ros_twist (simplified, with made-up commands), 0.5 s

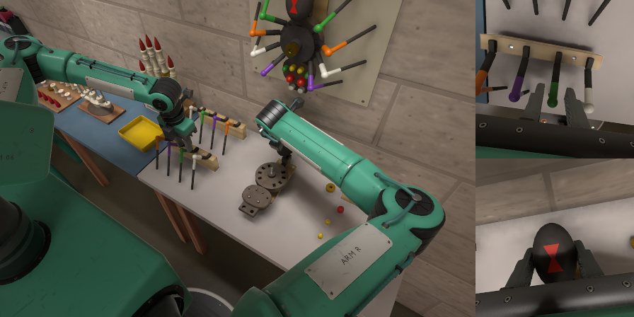R 680 -51 103, 43 0 -90, -1 -100 0, 56. L 501 221 124, 4 0 -100, -1 -100 0, 30. Base. Camera 103 -323 801, 50 41 -76, 56 -82 -8

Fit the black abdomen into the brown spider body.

right_twist: {linear: {x: 0.000, y: -0.001, z: -0.007}, angular: {x: 0.00, y: 0.00, z: 0.00}}
right_gripper: {position: 0.054}
left_twist: {linear: {x: 0.000, y: -0.001, z: 0.000}, angular: {x: 0.00, y: 0.00, z: 0.00}}
left_gripper: {position: 0.030}
cmd_vel: {linear: {x: 0.000, y: 0.000}, angular: {z: 0.000}}
